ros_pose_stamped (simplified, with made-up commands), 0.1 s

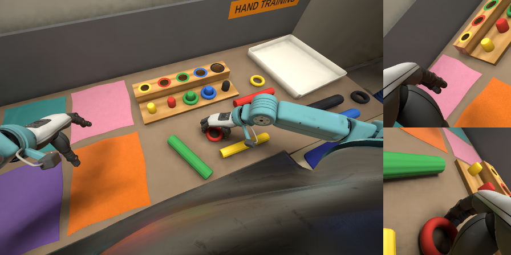R 341 -209 815, 0 1 -100, 71 70 1, 63, tips 15 8 125, 21 87 126, 4 87 126. L 398 197 962, 0 0 -100, -97 26 0, 96, tips 15 12 123, 21 -106 124, 4 -106 125. Base. Head -22 61. Camera 132 -25 1338, 45 -18 -87, -38 -93 0
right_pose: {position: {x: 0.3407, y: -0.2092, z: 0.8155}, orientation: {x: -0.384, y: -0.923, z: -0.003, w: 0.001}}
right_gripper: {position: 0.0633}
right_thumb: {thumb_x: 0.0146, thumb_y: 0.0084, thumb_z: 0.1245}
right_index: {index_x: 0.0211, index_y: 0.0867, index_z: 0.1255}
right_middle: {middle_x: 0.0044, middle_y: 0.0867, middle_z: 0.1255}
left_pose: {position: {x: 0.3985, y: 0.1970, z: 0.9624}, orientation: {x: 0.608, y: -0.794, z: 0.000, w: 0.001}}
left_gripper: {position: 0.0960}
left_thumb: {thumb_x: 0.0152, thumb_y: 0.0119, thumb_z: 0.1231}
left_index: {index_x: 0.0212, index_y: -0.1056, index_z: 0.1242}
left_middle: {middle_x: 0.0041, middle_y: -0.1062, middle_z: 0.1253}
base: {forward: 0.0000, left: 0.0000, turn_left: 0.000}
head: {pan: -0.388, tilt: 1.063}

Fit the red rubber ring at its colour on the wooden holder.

right_pose: {position: {x: 0.3407, y: -0.2092, z: 0.8265}, orientation: {x: -0.384, y: -0.923, z: -0.003, w: 0.001}}
right_gripper: {position: 0.0490}
right_thumb: {thumb_x: 0.0156, thumb_y: 0.0134, thumb_z: 0.1245}
right_index: {index_x: 0.0211, index_y: 0.0827, index_z: 0.1255}
right_middle: {middle_x: 0.0044, middle_y: 0.0857, middle_z: 0.1255}
left_index: {index_x: 0.0212, index_y: -0.1056, index_z: 0.1243}
